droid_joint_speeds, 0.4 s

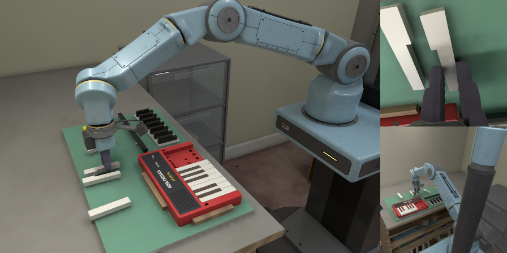R joints 10 66 12 54 -33 72 -19, 744 -54 35, 0 1 -100, 1 -100 -1, 13. Torso joints 524. Base. Camera 855 626 514, -39 -78 -49, -90 44 0

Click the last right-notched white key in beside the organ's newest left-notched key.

[0.00, -0.01, 0.00, 0.00, 0.00, 0.01, -0.01, 1.00, 0.000, 0.000, 0.000, 0.000]
